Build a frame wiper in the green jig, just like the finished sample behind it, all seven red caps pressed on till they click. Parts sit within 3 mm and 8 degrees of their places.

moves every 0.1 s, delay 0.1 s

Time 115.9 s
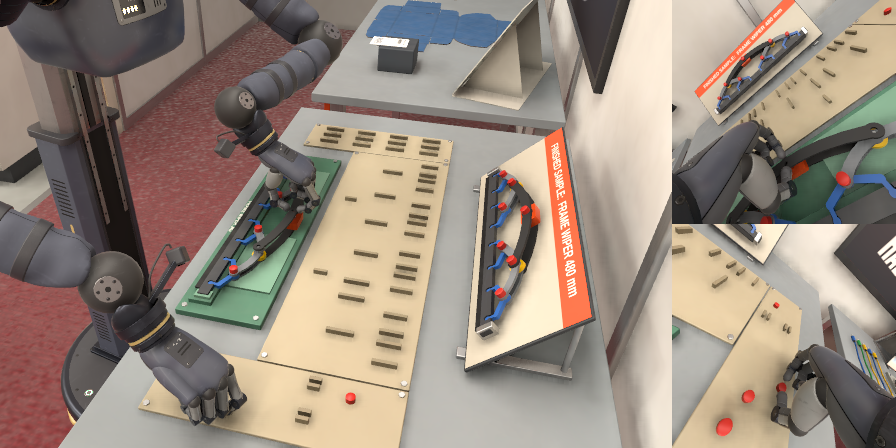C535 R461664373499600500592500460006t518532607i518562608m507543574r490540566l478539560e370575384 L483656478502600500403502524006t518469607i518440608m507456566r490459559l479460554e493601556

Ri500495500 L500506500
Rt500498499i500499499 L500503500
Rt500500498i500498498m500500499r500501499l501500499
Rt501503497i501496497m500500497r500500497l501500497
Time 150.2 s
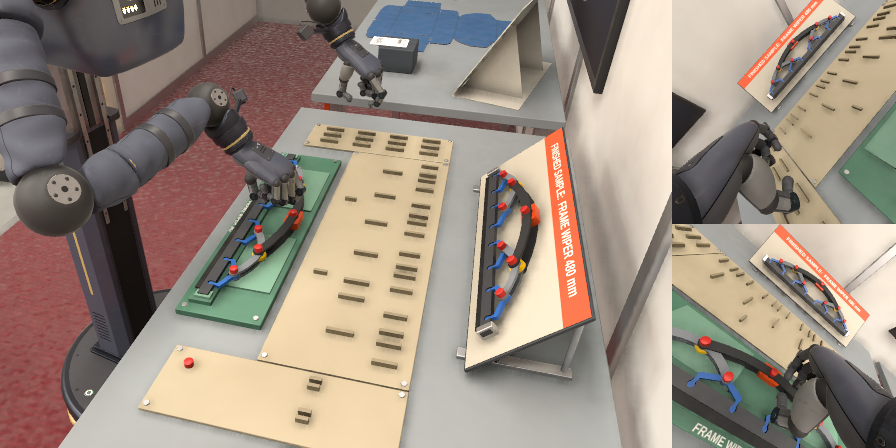C535 R474650472500600500598500480011t518529606i517566608m506543574r490540566l478539559e407605407 L516633549500600500414500551025t516480606i516425608m507456574r490460565l479461559e473555634

R481502440e453465464
R482502440500498500500e453463470
R482503440500498500500e454461476
R482504440500498500500e457461482
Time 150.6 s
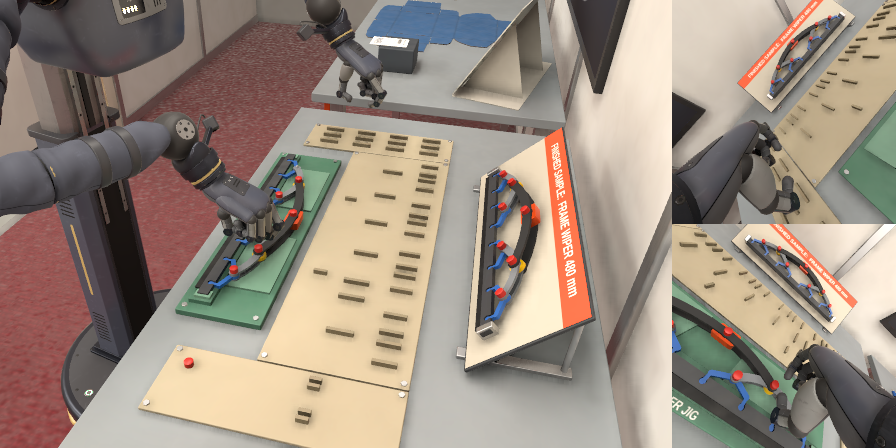C535 R465651442500600500599500484011t517529606i517566608m506543574r490540566l478539559e382585388 L515633549500600500414500551025t516480606i516425608m507456574r490460565l479461559e473555634

R482505440500498500500e461463487
R482505440500498500500
R482506440500498500500
R483507442500498500500
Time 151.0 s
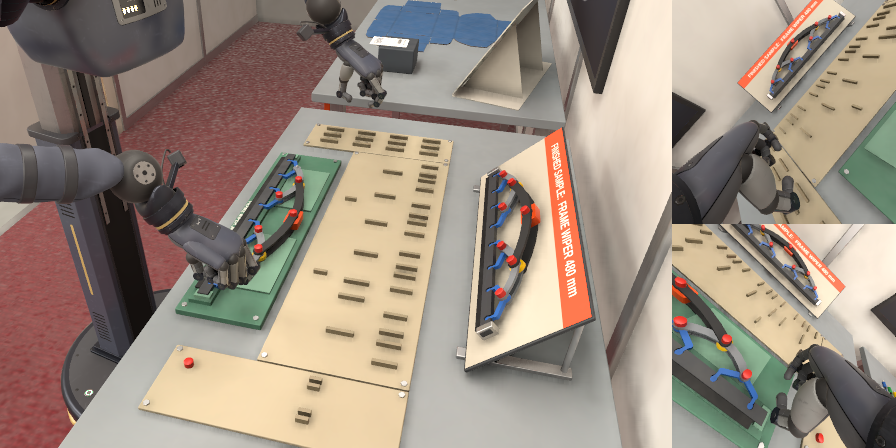C535 R458653419500600500599500487011t517529606i517566608m506543574r490540566l478539559e370574384 L515633549500600500414500551025t516480606i516425608m507456574r490460565l479461559e473555634

R484509447501498500500
R486510454500498500500
R490510467
R494509480
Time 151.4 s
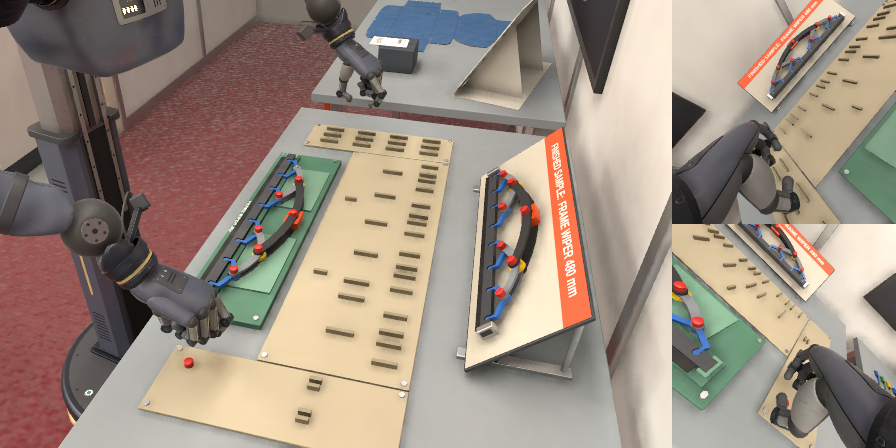C535 R452657395500600500599500490011t517529606i517566608m506543574r490540566l478539559e362565383 L515633549500600500414500551025t516480606i516425608m507456574r490460565l479461559e473555634

R498505491500500500500
hold
hold
hold
